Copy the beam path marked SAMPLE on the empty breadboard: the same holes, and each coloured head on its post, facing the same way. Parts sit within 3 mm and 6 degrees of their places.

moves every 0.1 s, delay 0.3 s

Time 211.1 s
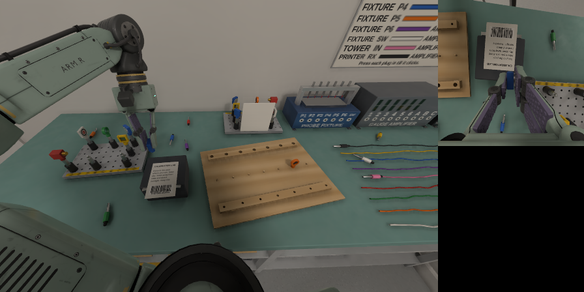C545 R451577330505594465401501486012e420536267

R474499506500520500500e503495499
R474500506500520501500e501498499
R473501506500521501500e499501499
R474503506500521501500e497505498
R476505505500519500500e495507497
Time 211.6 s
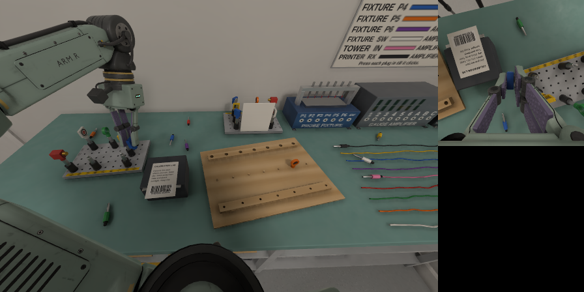C545 R437576333493594466403501522012e423532266

R480507504500517500500
R486508503500513500500
R493507502501509501500
R497505501501506500500
hold
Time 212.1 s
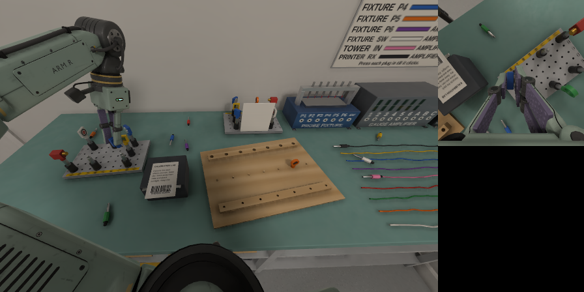C545 R424578336482594471416501554012e421534266

R500500500500500500500
hold
hold
hold
R500507500
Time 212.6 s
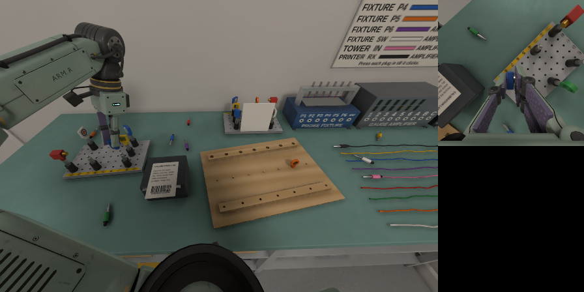C545 R422580336479594473422500562012e420536265

R501514500
R500515500
R500512500
R500509500
R500509500e499501499
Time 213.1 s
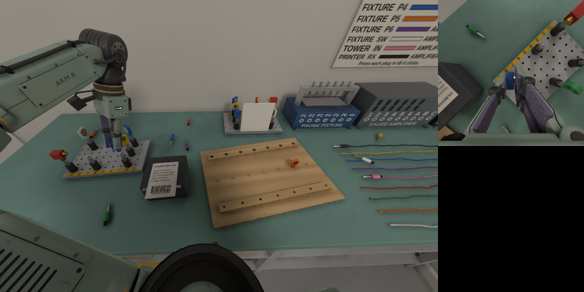C545 R423584336479594473421500562012e419537265

R500505500
hold
hold
R500501500
R500501500500500500512
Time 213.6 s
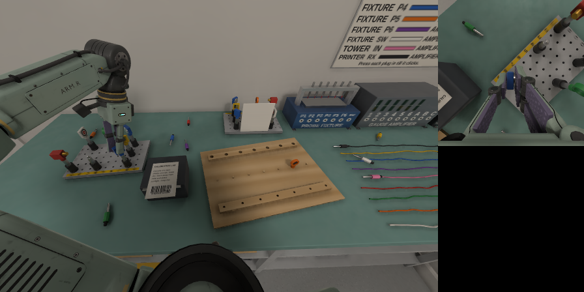C545 R423588336479594473421500562012e418539265

hold
hold
hold
hold
hold
R500499500
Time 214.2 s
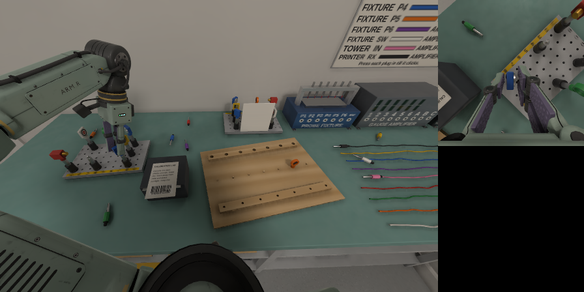C545 R423588336479594473421500562025e418539264

R500495500
R501488500
R504477500500501500500
R510470500501502499500
R528476500501504498500e508487501
R546488500502507498500e508488503
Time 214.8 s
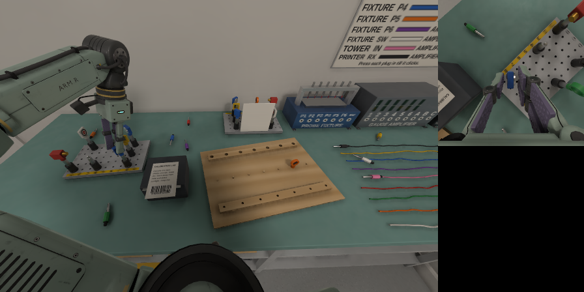C545 R423585336479594473421500562024e419538264

R556499500502508498500e506493506
R559504500503508497500e505496509
R557506500503507496500e505498512
R557507500503507496500e506497514
R558507500502508496500e504506522
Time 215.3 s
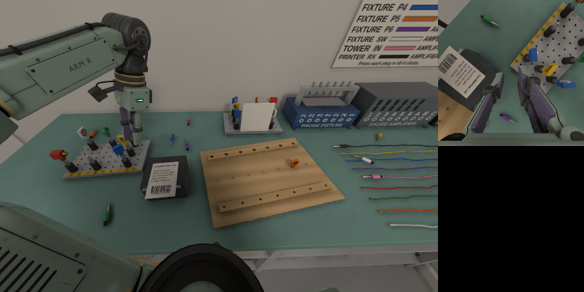C545 R443577336479595479428499570024e422532266

R558507500502508496500e503513529
R559508500502508496500
R559507500502508496500
R559507500502508496500e514505533
R558507500502508496500e515511538
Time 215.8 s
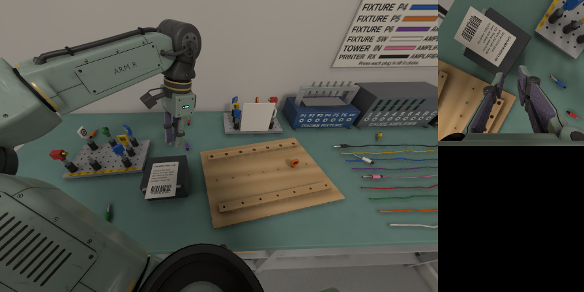C545 R472580336482597486438500579024e425533275

R557507500502508496500
R559507500502508496500
R559507500502507496500e527506536
R557507500502507495500e528513538
R557507500502508495500
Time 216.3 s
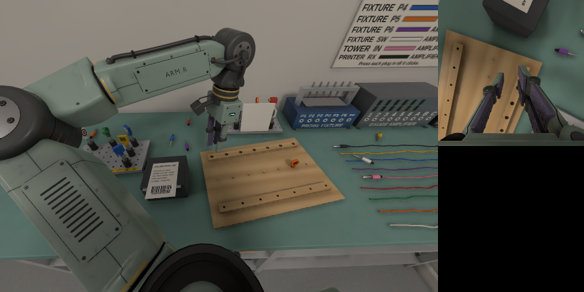C545 R502584336486599492451500587024e433537293

R557506500502508496500
R559506499502508496500e539500527
R558507500502508495500
R557508501502508495500e541515529
R555509500501508496500e542518528
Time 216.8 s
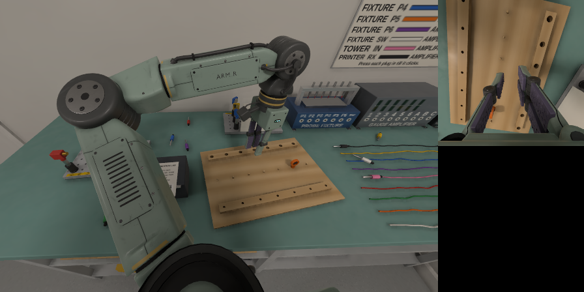C545 R532587336491600497463500593024e449540312

R549512500501507496500
R540514500501505496500
R526514501501504497500
R514512501501503498500
R505507501
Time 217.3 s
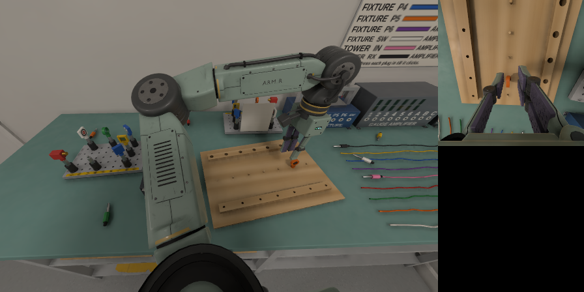C545 R560592335498600499476500597024e471545325

hold
hold
R499503500
R499508500
R500514500
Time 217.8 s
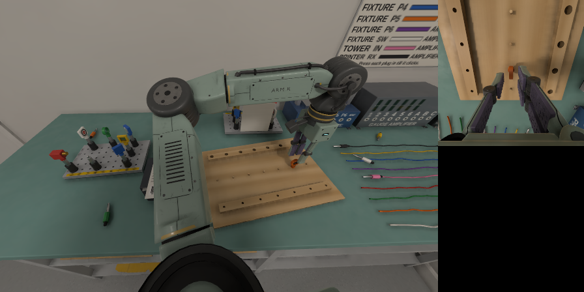C545 R565596336500600500479500598024e477548328

R500518500e498504501
R500517500e498504501
R500512500
hold
R500502500
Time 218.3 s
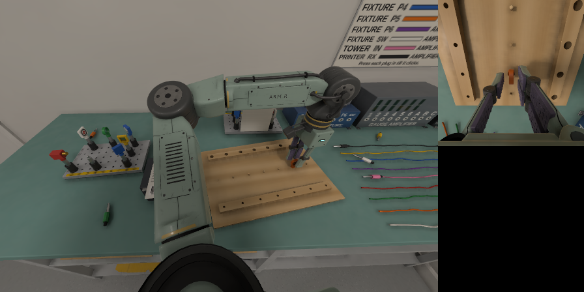C545 R565602336500600500479500598024e476550328

hold
hold
R500500501500500500475
hold
R500500500
hold
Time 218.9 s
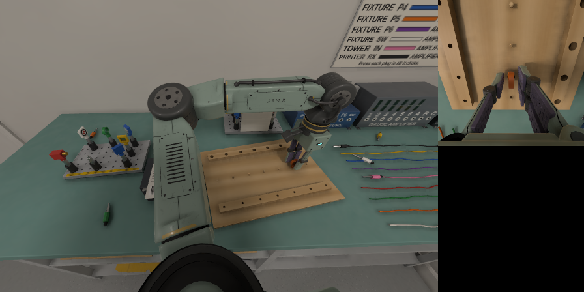C545 R565604336500600500479500598024e476551329

hold
hold
hold
hold
R500499500
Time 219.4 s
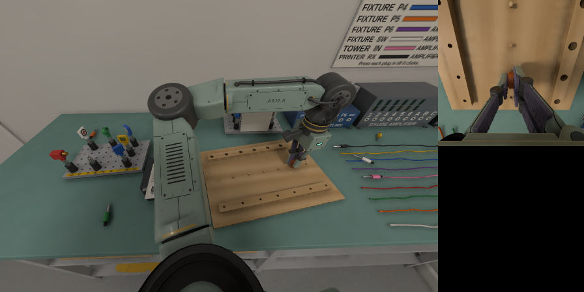C545 R565604336500600500479500598008e476551329

R500494500
R499487500500499500500
R495475500500496500500
R487466500500492500500e490482490
R472465499500489500500e476481485
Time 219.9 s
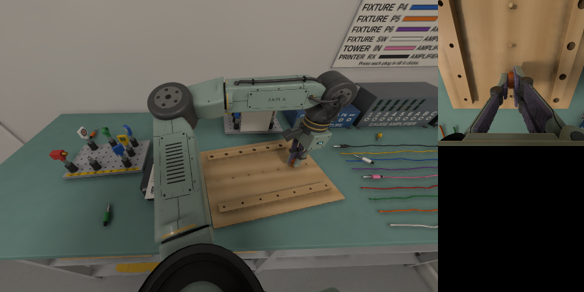C545 R565603336500600500479500598007e476551329

R457470499500487500500e463486481
R447479499499486500500e454493478
R443487499499486500500e451497474
R440492499499486501500e450501471
R441494499499486501500e453503469
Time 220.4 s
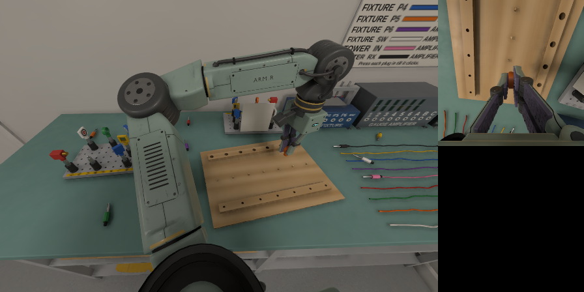C545 R552587336501600501463499593007e466544323

R441495499499486501500e455505467
R440495499500486501500e457507465
R441495499500486501500e461508464
R440495499499486501500e463508461
R440495499499486500500e467509460
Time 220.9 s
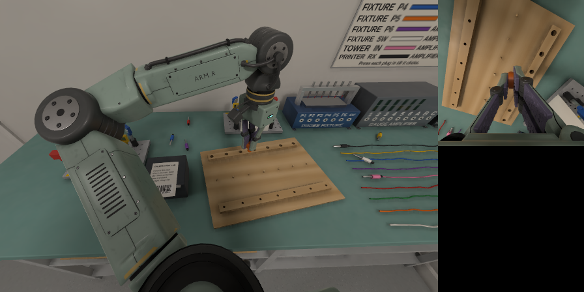C545 R522583335501600500441500581007e441544307

R441495499500486501500e471506458
R440495499500485501500e476494450
R440495499500486501500e480492450
R441495499500486500500e484499458
R441495499500486500500e486505463
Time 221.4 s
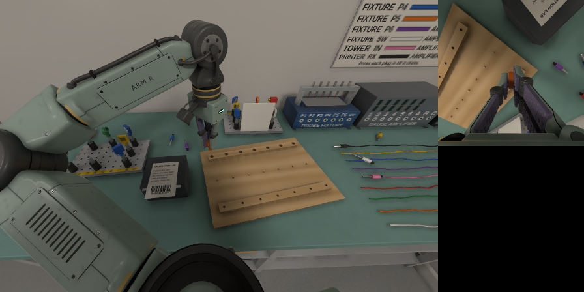C545 R491580334500600500422500563007e423548287

R442495499500486501500e493493460
R442494499500486501500e497489464
R442494499500486501500e496496470
R442495500500486501500e496502477
R440495500500486501500e497503481
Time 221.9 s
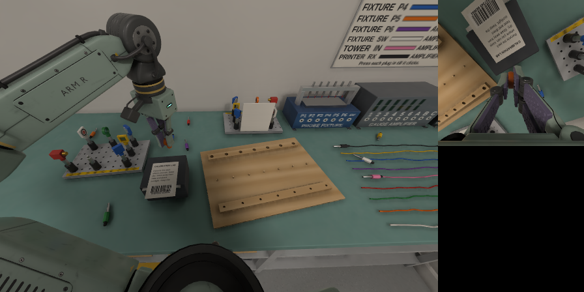C545 R461577334500600500409500541007e414547264

R442494499500487501500e498502485
R442495499500487501500e498502488
R442496499500486501500e499500492
R441498499500485501500e500499495
R443501500500486501500e500501498
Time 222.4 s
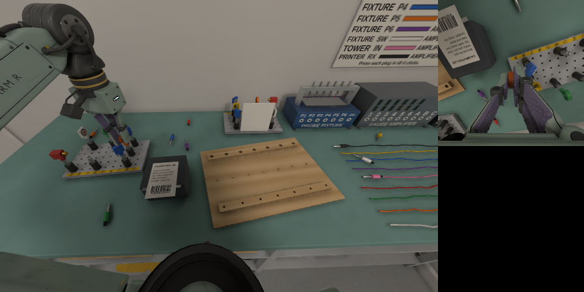C545 R430574333501600500402501518007e413547252

R449508500500488501500e498505500
R462515500500490501500e497508500
R477518500500493501500e498505497
R490516501500495501500e500500495
R498509501
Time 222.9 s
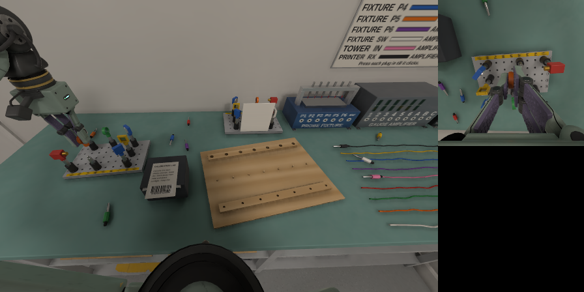C545 R402576333501600500400501494007e412548250

hold
hold
hold
R500507500
R500513500
R499515500
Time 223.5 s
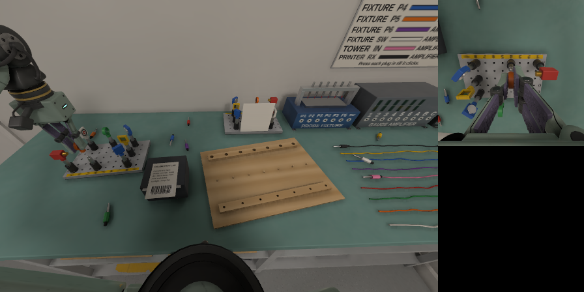C545 R398581333500600500401500488007e412549248

R500511500
R500510500
R500509500
R500506500
R500502500
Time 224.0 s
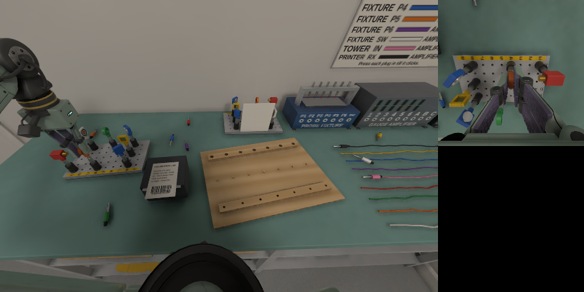C545 R398587333500600500401500488007e410552248

hold
hold
R500501500500500500517
hold
hold
hold
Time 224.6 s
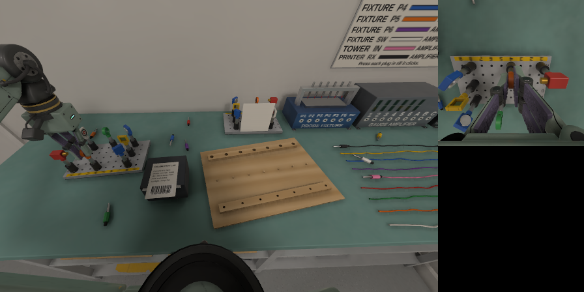C545 R398588333500600500401500488007e410553247

hold
hold
R500497500
R500492500
R500482500e504489502
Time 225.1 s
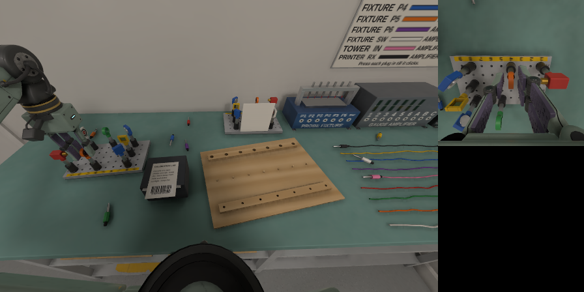C545 R398589333500600500401500488024e410554247

R500471500e506483504
R503463493e507480500
R509460482e507481490
R512467472e507485478
R515481467e505492470
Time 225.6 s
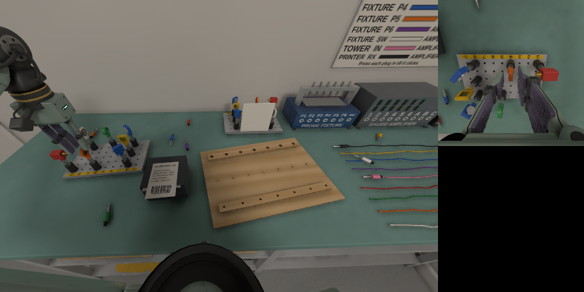C545 R398580332500600500401500488024e411550248

R513494471e502499472
R509499479e501501480
R505501488
R502501495
hold
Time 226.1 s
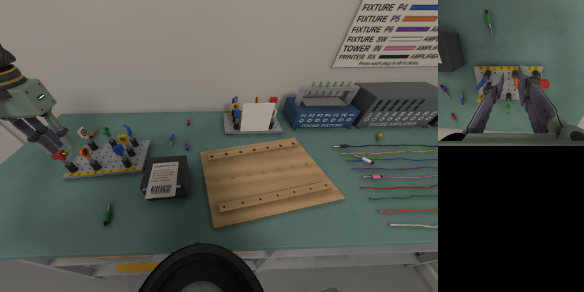C545 R404568319499600500401499488025e414543238

hold
hold
hold
hold
hold
